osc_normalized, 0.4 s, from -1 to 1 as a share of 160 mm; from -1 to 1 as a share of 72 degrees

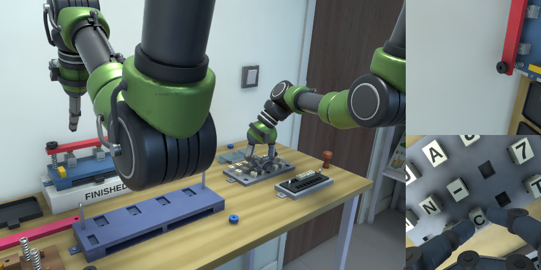R 501 -295 39, 0 -4 -100, -44 -90 4, 0, tips 0 -7 144, 12 21 146, -12 -22 98. L 636 221 303, 83 0 -55, -55 0 -83, 126, tips 0 75 145, 12 -74 147, -12 -74 147. Base. Camera -135 384 471, 77 -55 -34, -58 -82 2

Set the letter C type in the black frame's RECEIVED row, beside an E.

[0.000, 0.002, -0.015, 0.000, 0.000, 0.000, 1.00, 0.000, 0.000, 0.000, 0.000, 0.000, 0.000, 0.000, 0.000, 0.000, 0.000, 0.000, 0.000, 0.000, 0.000, 0.000, -1.00, 0.000, 0.000, 0.000, 0.000, 0.000, 0.000, 0.000, 0.000, 0.000, 0.000, 0.000, 0.000]
